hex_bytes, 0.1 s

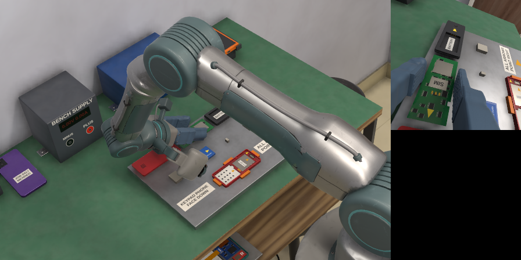R -86 1137 1111, 64 56 53, 66 -5 -75, 44. Camera 1173, -6 71 70, 100 9 0

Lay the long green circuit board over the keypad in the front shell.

8248017E1800800800865
